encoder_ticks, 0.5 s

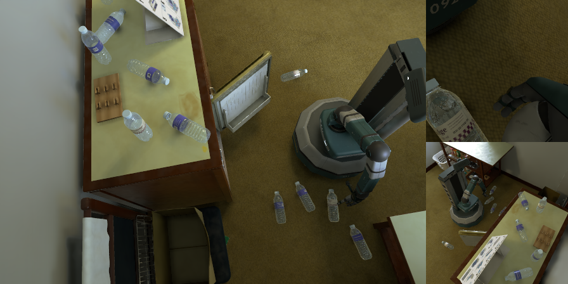R joints -93 51 112 7 -90, 67 449 120, 59 17 -79, -80 5 -59, 72, tips 15 3 125, 21 90 125, 4 91 125. Torso joints 17. Base. Camera 716 631 2001, 7 -36 -93, -99 11 -12
985,2630,3328,2125,1019,72,15,3,125,21,90,125,4,91,125,17,0,0,2048

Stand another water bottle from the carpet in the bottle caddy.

1005,2692,3300,2086,1025,76,15,1,125,21,92,125,4,92,125,17,0,0,2048
